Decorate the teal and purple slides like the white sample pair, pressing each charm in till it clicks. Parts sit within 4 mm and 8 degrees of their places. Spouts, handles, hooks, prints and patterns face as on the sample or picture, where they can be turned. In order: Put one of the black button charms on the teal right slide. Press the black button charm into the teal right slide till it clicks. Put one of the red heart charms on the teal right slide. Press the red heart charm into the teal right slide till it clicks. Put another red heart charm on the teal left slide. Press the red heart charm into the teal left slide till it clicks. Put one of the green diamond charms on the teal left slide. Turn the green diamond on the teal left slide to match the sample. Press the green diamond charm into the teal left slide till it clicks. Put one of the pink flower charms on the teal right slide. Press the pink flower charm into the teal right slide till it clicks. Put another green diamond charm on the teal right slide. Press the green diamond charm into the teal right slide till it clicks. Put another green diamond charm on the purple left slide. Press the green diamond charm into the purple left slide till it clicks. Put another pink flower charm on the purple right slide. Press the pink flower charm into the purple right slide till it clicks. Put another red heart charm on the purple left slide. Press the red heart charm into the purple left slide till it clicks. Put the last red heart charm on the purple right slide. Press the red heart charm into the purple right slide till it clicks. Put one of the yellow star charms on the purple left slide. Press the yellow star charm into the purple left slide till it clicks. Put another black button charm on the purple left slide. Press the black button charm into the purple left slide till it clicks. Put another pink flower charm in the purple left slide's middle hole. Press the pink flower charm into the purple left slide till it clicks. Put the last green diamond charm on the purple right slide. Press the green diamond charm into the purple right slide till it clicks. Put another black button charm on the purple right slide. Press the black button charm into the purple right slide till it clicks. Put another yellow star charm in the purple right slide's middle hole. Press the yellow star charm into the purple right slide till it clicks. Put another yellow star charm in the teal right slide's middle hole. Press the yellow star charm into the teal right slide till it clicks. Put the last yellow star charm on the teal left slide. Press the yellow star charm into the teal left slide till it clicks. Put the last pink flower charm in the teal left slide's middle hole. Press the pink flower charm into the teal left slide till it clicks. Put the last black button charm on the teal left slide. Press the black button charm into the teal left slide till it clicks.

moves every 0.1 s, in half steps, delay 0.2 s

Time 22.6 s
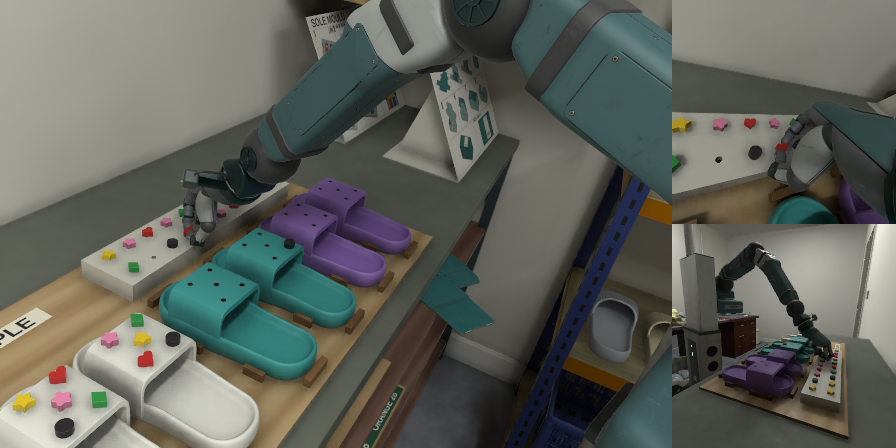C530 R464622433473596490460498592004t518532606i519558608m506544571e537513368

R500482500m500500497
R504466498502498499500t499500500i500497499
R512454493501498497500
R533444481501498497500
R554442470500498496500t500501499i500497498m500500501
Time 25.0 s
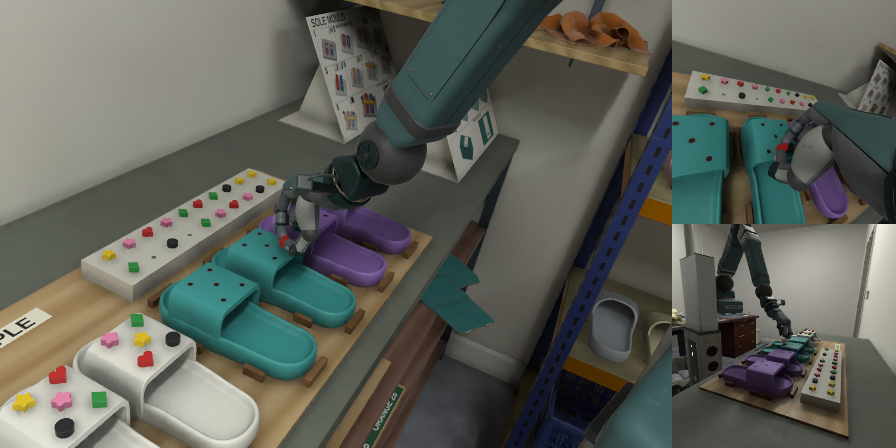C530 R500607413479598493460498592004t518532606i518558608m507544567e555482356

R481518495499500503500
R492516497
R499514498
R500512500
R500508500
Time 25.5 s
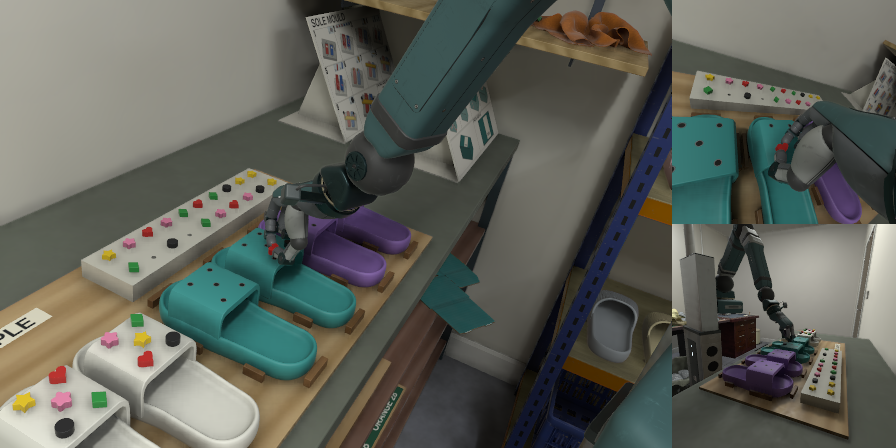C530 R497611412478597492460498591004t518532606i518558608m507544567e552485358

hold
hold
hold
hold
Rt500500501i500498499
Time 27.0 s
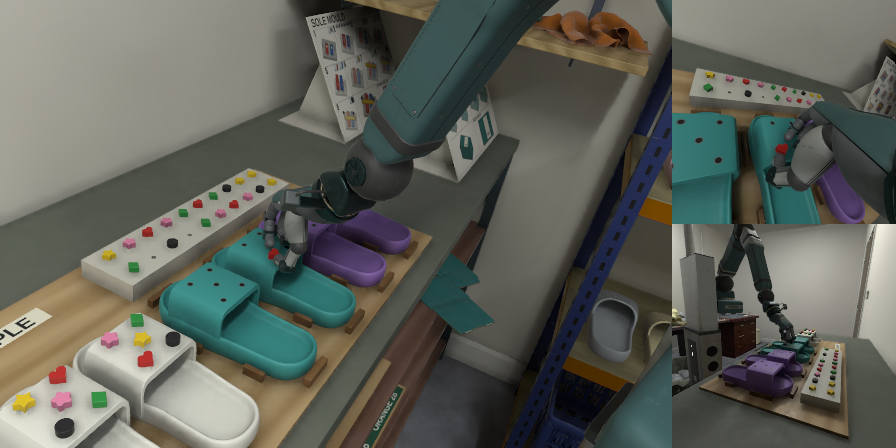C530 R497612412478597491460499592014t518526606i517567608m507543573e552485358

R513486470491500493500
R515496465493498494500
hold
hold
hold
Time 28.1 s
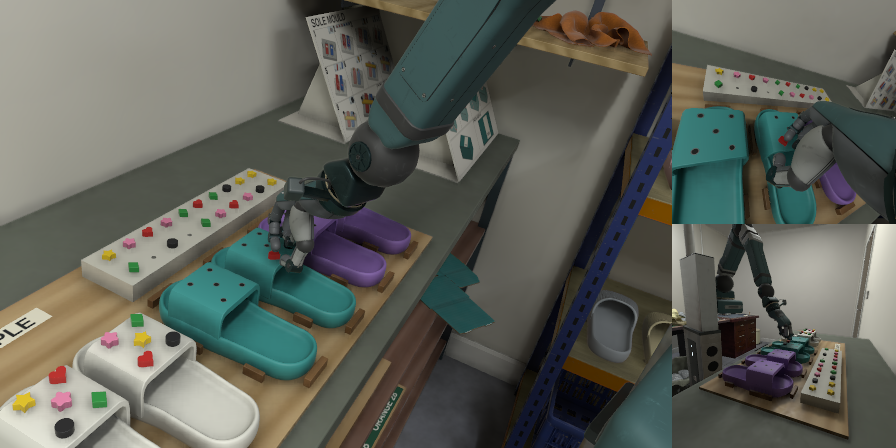C530 R499610407483597485460507591013t517527606i517567607m507543574e553482355

R501528497492500492500
R501522493i499503504
R502500490500500500500i499505507
R499480492505500507500i498506508
R479476502505500507500i498505506
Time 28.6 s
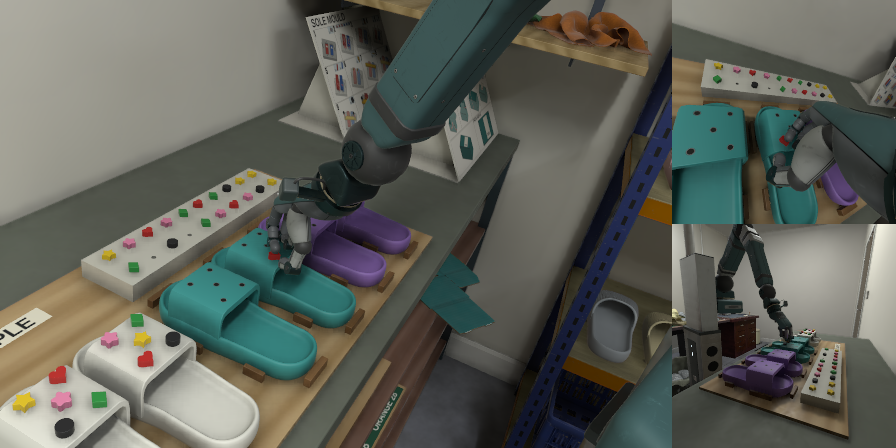C530 R499611407485597483459509591012t517527606i518565605m507543574e553483356

R453480518502500506500
R430492530500498504500i500499498
R416496537502498506500i501498497
R412500538502496506500
R410502539502496506500
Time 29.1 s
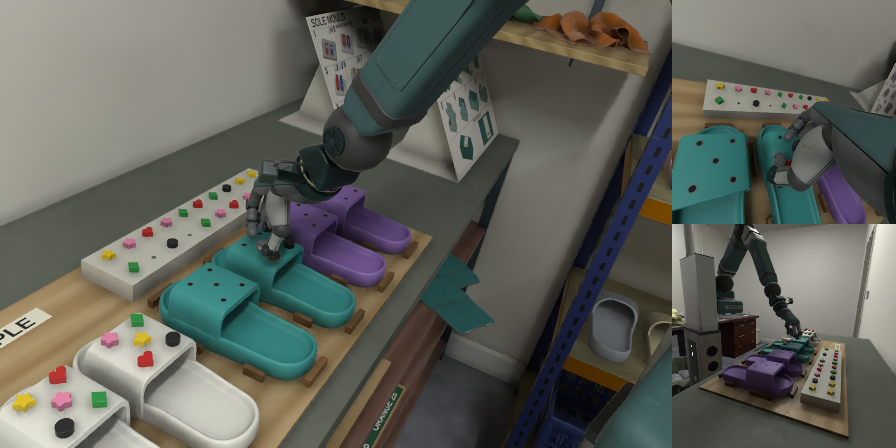C530 R486607412480597486458505591014t517527606i517568609m507543574e550486356

R411506541501498506500
R411510541501498506500
R413518540502498506500
R416524538503498507500
R426534534503500507500
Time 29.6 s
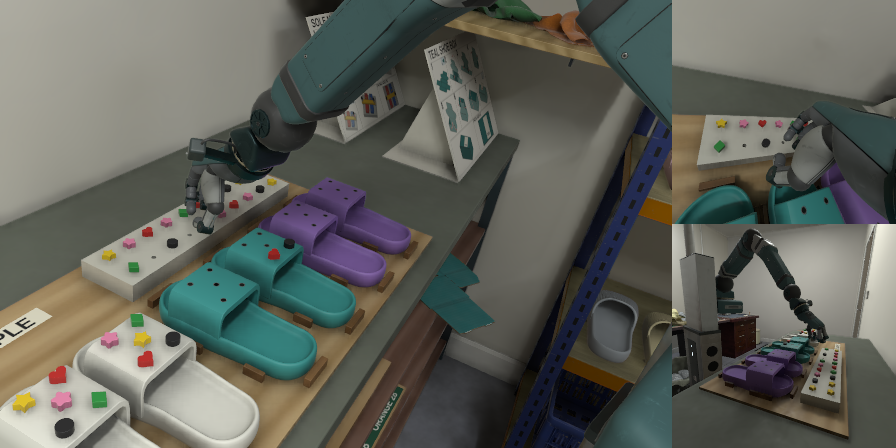C530 R463609423476596486456502590014t517527606i517567608m507543574e539500361

R439540526501500508500
R461540517501502506500
R481534511502502506500
R493520505502502506500
hold
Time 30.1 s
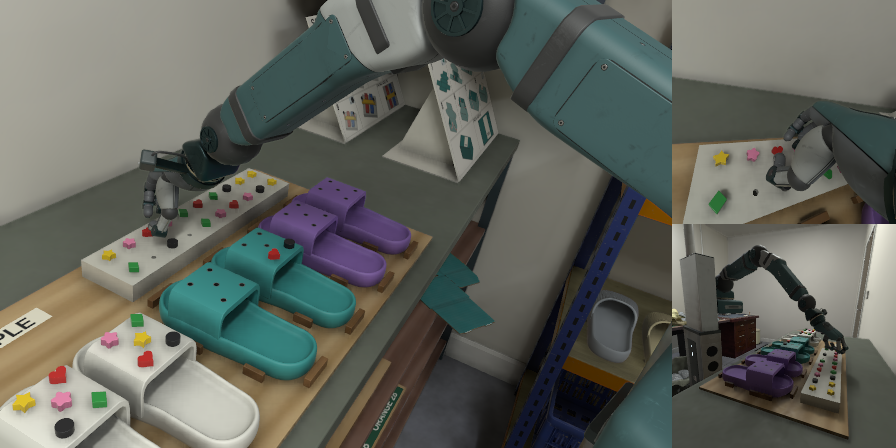C530 R449618429472595487456499590014t517527606i517567608m507543574e533516365

hold
hold
hold
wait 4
R511478495499498498500
R524458490498498496500
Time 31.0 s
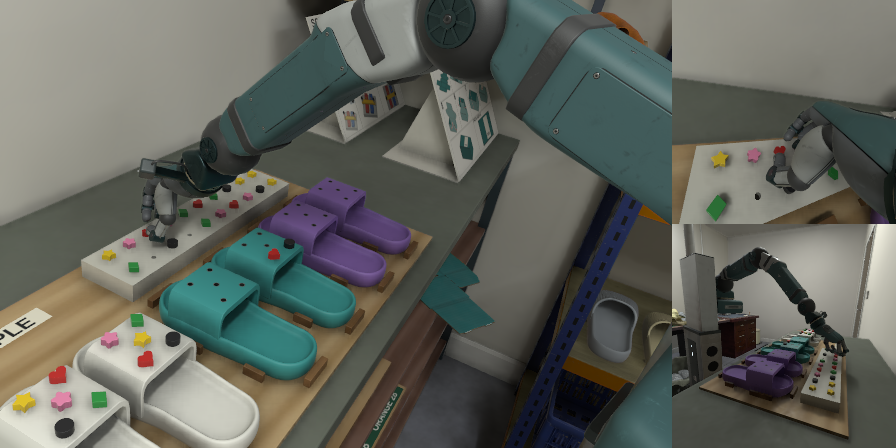C530 R449619429470595488457498590014t517527606i517567608m507543574e532517365

R548446479498500494500
R569452468498500494500
R584462462499500494500
R588474457499500494500
R591484458498502494500
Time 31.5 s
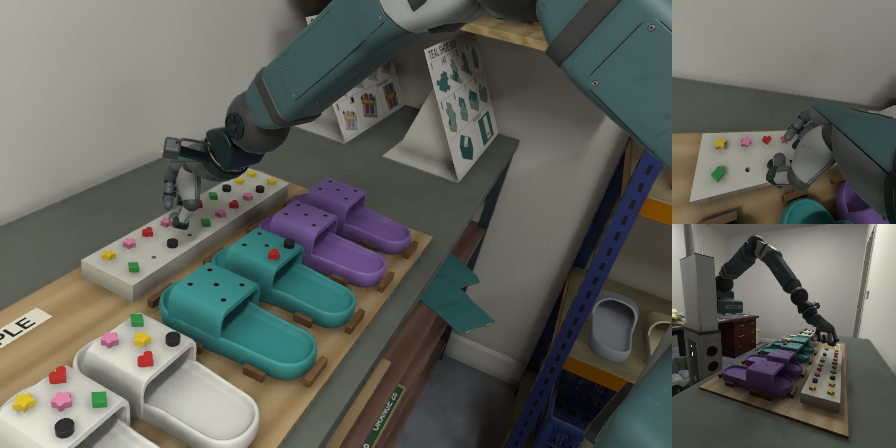C530 R463608423474596487456500590014t517527606i517567608m507543574e540499361

R591490458497502493500
R591494458497502493500
R591498458498504494500
R584504462498504494500
R573508466498502494500
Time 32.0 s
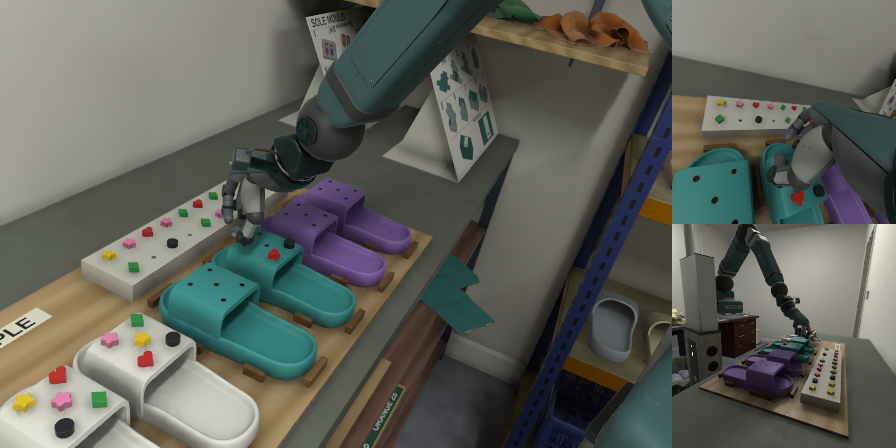C530 R487606412478597487459503591014t517527606i517567608m507543574e550485356

R555514476497500493500
R537516484
R518512492498500496500
hold
hold
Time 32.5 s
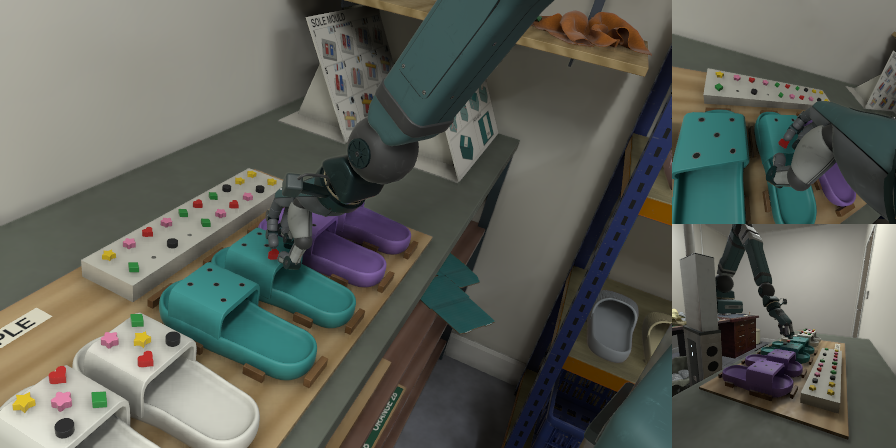C530 R499609406482597486460506591014t517527606i517567608m507543574e554481355

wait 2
R500506500
R500516500499500498500
R498528501493500494500
R498532501490500491500
R501532497i499502503
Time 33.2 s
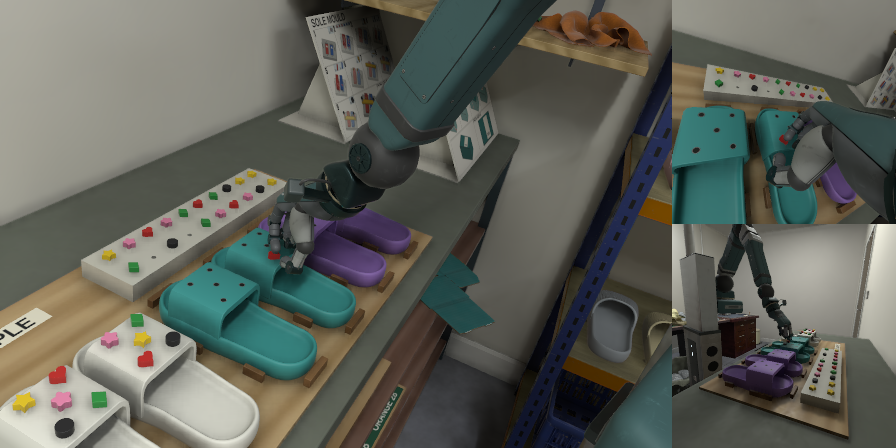C530 R499610406483597485460507591013t517527606i518566606m507543574e553483356

hold
R502524490496500495500i498506507
Ri498507508
Ri497508508
Ri497509509
R502524490494500496500i496511510
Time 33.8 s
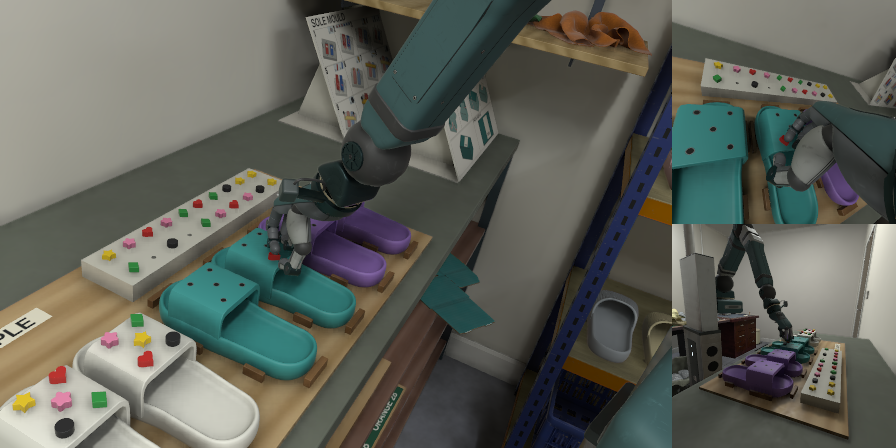C530 R499612407485597483460510591011t517527606i519562603m507543574e553484357

Ri496512510
R502522490i496513511
R502504490i496514510
R497486493
R478482505496500500500i497513506
R451486519500500504500
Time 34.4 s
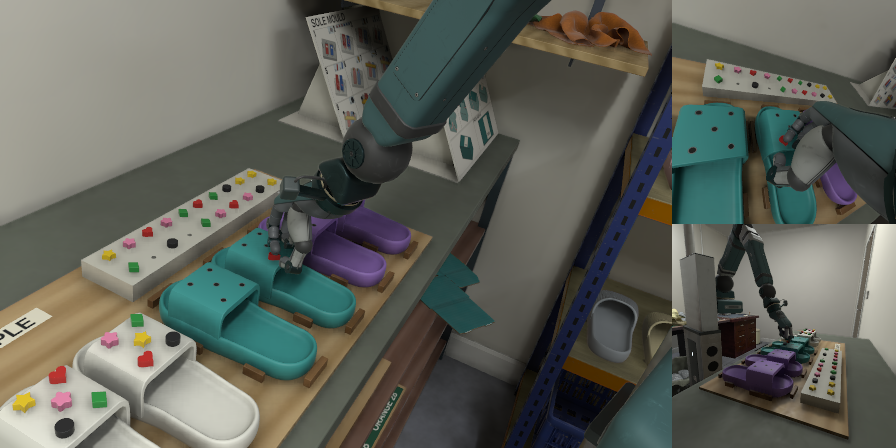C530 R500610407486597482459511591013t517527606i517566609m507543574e554482355

R429492528502498506500i499502500
R415494535503498507500i502492495
R410498539503498507500i502490494
R411502541503498507500
R410506539503498507500
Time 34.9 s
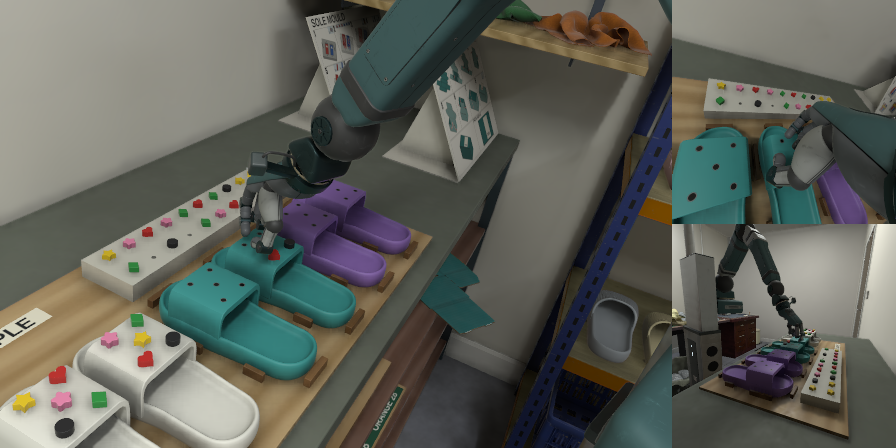C530 R484607413483597483458509590016t517527606i516573611m507543574e547488357

R410510539503498507500
R413518540504498509500
R415524539506498508500
R426534534504500509500
R439540526504500509500
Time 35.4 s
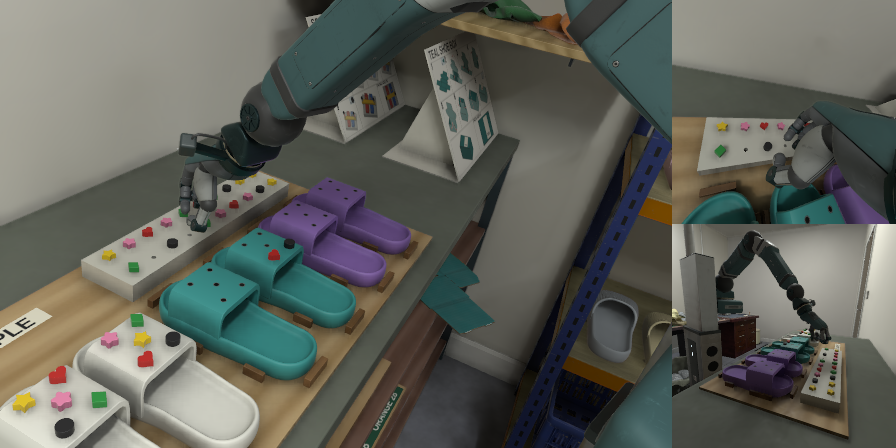C530 R461610424477596484456504590014t517527606i517568608m507543574e537504362

R461540517504502509500
R482534510504502509500
R495522504
hold
hold
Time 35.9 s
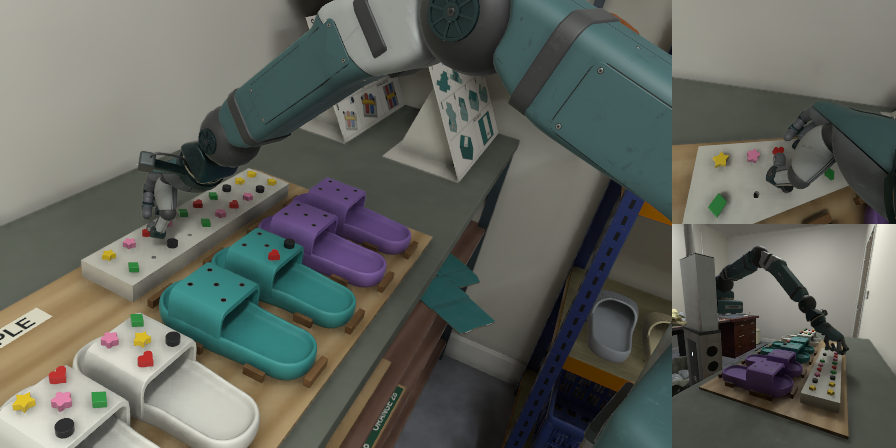C530 R449619429471595487456499590014t517527606i517568608m507543574e532517365

hold
hold
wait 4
R499514503t500501500i501495500
R497526503
R499522503t500502500i501495500
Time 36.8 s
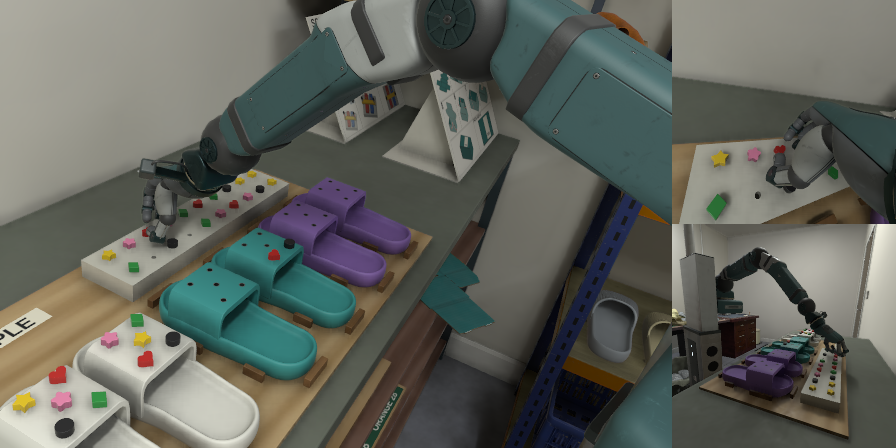C530 R449620429471595488457498590013t517527606i517567608m507543574e532518365

Rt500503500i500495500
R500504500i500495500
R500502500t500504501i500495500
Rt500504501i501494500
R500502500t500504500i500500499
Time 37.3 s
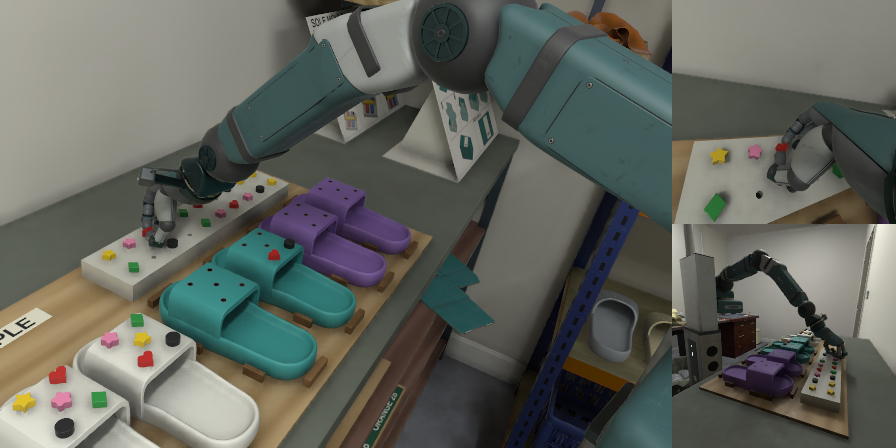C530 R449622430471595488457498590006t518530606i518559608m507543574e532520365

Rt500500499i500498498
Rt500502498i501496497m500500499
Rm500500497
R500500500t500503499
R500492500m500500497
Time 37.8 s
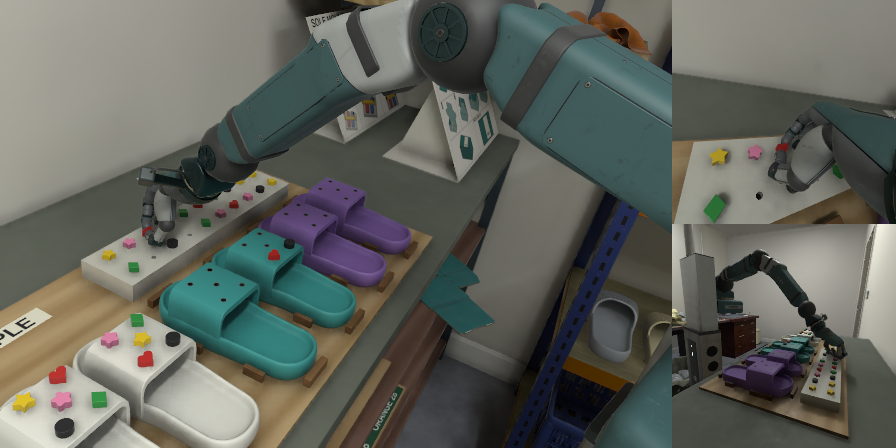C530 R449622430471595488457498590004t518532606i519558608m507543573e532520365

R502482499m500500497
R506466498m500500497
R511452491
R528444475m500500497
R547444458
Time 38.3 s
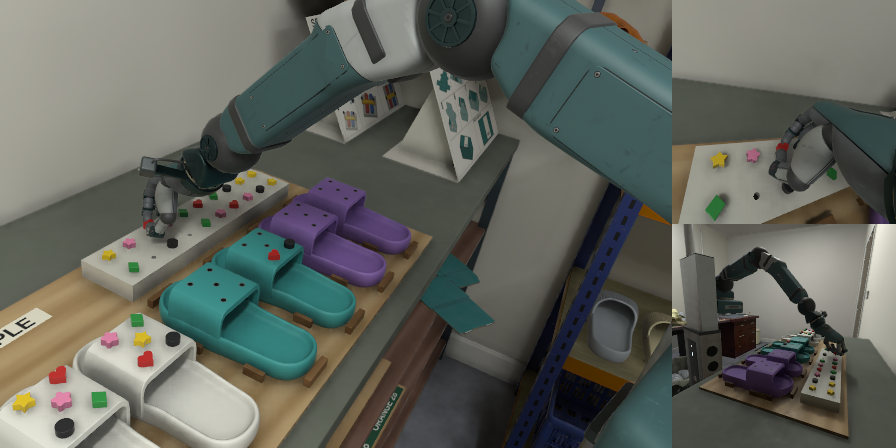C530 R450616429471595488457498590003t518533606i519558608m507543568e533514364

R563454444
R571470437m500501498
R575486432
R575494432
R570500435
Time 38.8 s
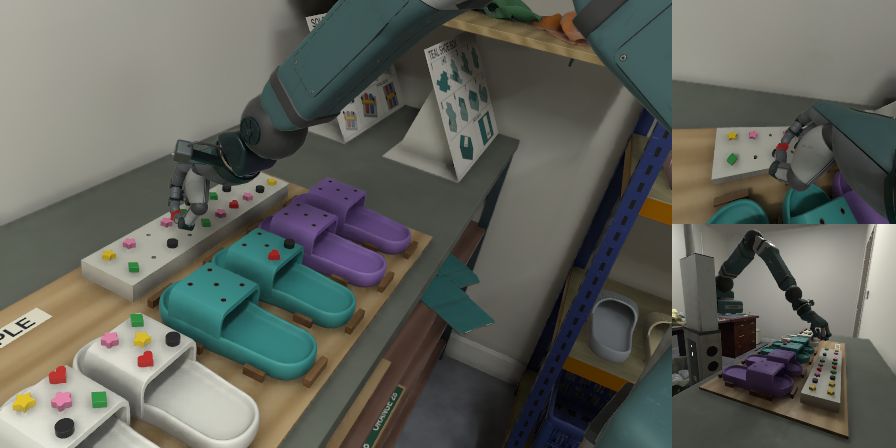C530 R466606415470595488457498590004t518533606i519558608m507544565e542493357

R562506442
R546508456
R532508469
R517504484
hold
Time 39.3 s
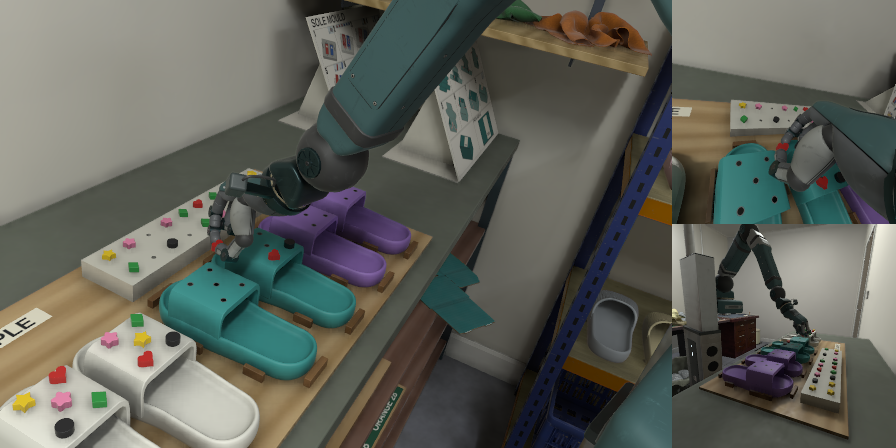C530 R480607402470595488457498590004t518533606i519558608m507544564e547485352

hold
hold
hold
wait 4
R484508494503492497500
R469518489504486494500
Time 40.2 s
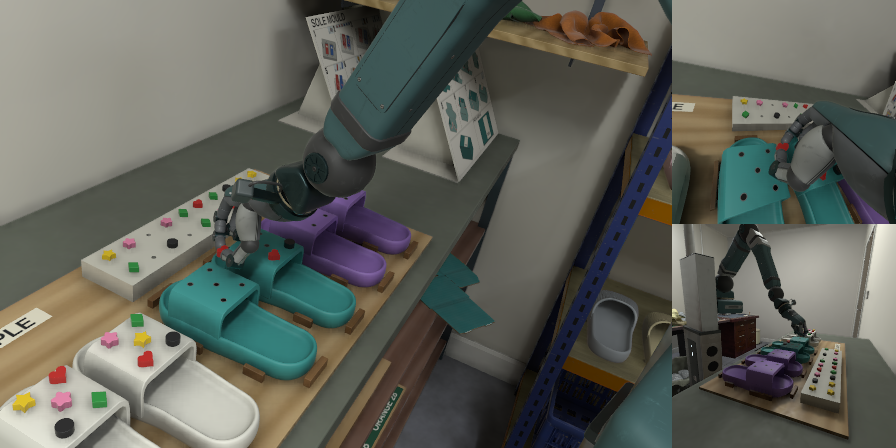C530 R481607401471595488457498590004t518533606i519558608m507544564e547485352

R474520491
R489514496
R499512498
R500512500
R500508500
